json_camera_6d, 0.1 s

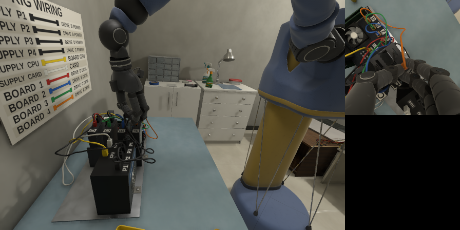R -137 13 549, 7 85 52, 82 24 -51, 0, tips 0 -7 176, 15 12 179, -15 4 176. Base. Camera 1231, 7 -91 -41
{"arm": {"position": [-0.137, 0.013, 0.549], "rotation": [0.562, -0.462, 0.686, 0.824, 0.241, -0.513], "gripper": 0.000, "thumb": [0.000, -0.007, 0.176], "index": [0.015, 0.012, 0.179], "middle": [-0.015, 0.004, 0.176]}, "base": [0.000, 0.000, 0.000]}

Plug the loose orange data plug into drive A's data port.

{"arm": {"position": [-0.138, 0.015, 0.550], "rotation": [0.562, -0.463, 0.686, 0.824, 0.240, -0.513], "gripper": 0.000, "thumb": [0.000, 0.006, 0.169], "index": [0.015, -0.004, 0.173], "middle": [-0.015, -0.001, 0.173]}, "base": [0.000, 0.000, 0.000]}
